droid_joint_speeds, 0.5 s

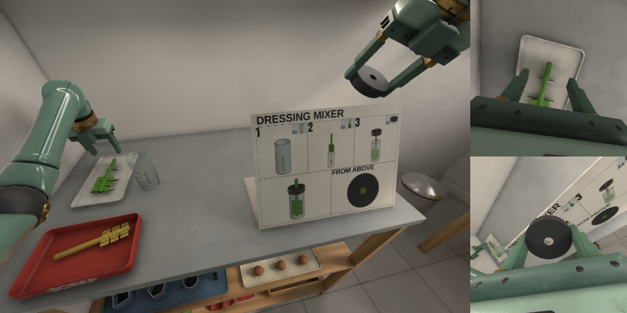R joints 147 45 -111 88 -88 92 -153, 562 -225 346, 36 27 -89, -17 -92 -35, 69. L joints 70 36 -13 59 80 -134 -123, 620 497 79, 17 9 -98, 30 -95 -3, 66. Torso joints 265. Base. Camera 182 7 450, 77 7 -64, 9 -100 0

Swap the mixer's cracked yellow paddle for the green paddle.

[0.00, 0.00, 0.00, 0.00, 0.00, 0.00, 0.00, 0.46, 0.02, -0.01, -0.02, -0.09, -0.05, 0.07, -0.07, 0.71, 0.000, 0.000, 0.000, 0.000]
